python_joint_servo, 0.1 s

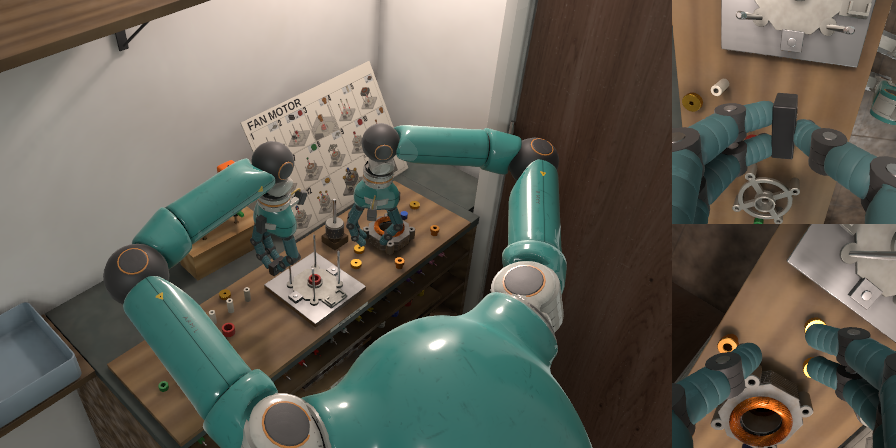R joints 111 77 -63 112 103 -96 13, 476 -212 121, 2 3 -100, 66 75 4, 27, tips 0 -23 146, 12 21 147, -12 22 147. L joints 130 44 -73 93 -75 98 -86, 487 11 161, 4 2 -100, -96 -26 -4, 7, tips 0 12 144, 12 -12 146, -12 -12 146. Torso joints 370. Base. Camera -371 440 1046, 64 -42 -64, -56 -83 -1
right.servo_j([1.931, 1.347, -1.092, 1.955, 1.801, -1.678, 0.231])
right.gripper.move(0.027)
right.move_thumb(0.000, -0.023, 0.146)
right.move_index(0.012, 0.021, 0.147)
right.move_middle(-0.012, 0.022, 0.147)
left.servo_j([2.270, 0.772, -1.276, 1.620, -1.313, 1.703, -1.501])
left.gripper.move(0.007)
left.move_thumb(0.000, 0.012, 0.144)
left.move_index(0.012, -0.012, 0.146)
left.move_middle(-0.012, -0.012, 0.146)
torso.move(0.370)
base.move(0.000, 0.000, 0.000)

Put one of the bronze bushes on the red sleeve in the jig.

right.servo_j([1.821, 1.458, -1.076, 2.007, 1.777, -1.618, -0.063])
left.servo_j([2.304, 0.646, -1.263, 1.564, -1.304, 1.703, -1.465])
left.gripper.move(0.000)
left.move_thumb(0.000, -0.019, 0.125)
left.move_index(0.012, 0.014, 0.132)
left.move_middle(-0.012, 0.014, 0.132)
